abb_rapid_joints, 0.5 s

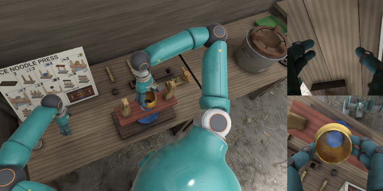R joints 129 81 -90 126 -59 90 151, 350 -207 246, -26 -5 -96, -15 99 -1, 56, tips 0 -40 145, 12 33 147, -12 33 146. L joints 122 49 -104 85 -75 67 20, 565 111 106, 0 0 -100, 80 -60 0, 77, tips 0 48 146, 12 -46 147, -12 -46 147. Torso joints 387. Base. Camera 156 127 1020, 25 -38 -89, -73 -68 9
T_ROB_R: MoveAbsJ [129.4,80.9,-89.7,125.8,-58.6,90.1,150.8], vmax, fine, tool0;
T_ROB_R: g_MoveTo 56.0;
T_ROB_R: Set_thumb [0.0,-40.3,145.2];
T_ROB_R: Set_index [11.5,32.8,146.6];
T_ROB_R: Set_middle [-11.5,32.7,146.3];
T_ROB_L: MoveAbsJ [122.2,49.0,-104.0,85.3,-74.6,67.0,20.1], vmax, fine, tool0;
T_ROB_L: g_MoveTo 76.9;
T_ROB_L: Set_thumb [0.0,47.7,145.9];
T_ROB_L: Set_index [11.5,-46.4,146.6];
T_ROB_L: Set_middle [-11.5,-46.1,146.7];
Set_torso [386.9];
Set_base [0.0,0.0,0.0];

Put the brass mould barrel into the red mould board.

T_ROB_R: MoveAbsJ [128.1,81.0,-90.2,126.3,-60.5,88.6,150.8], vmax, fine, tool0;
T_ROB_R: g_MoveTo 41.6;
T_ROB_R: Set_thumb [0.0,-17.4,140.3];
T_ROB_R: Set_index [11.5,12.6,141.6];
T_ROB_R: Set_middle [-11.5,16.6,143.0];
T_ROB_L: g_MoveTo 79.1;
T_ROB_L: Set_thumb [0.0,48.6,145.8];
T_ROB_L: Set_index [11.5,-47.6,146.6];
T_ROB_L: Set_middle [-11.5,-47.3,146.7];
Set_base [-0.3,-0.1,0.0];
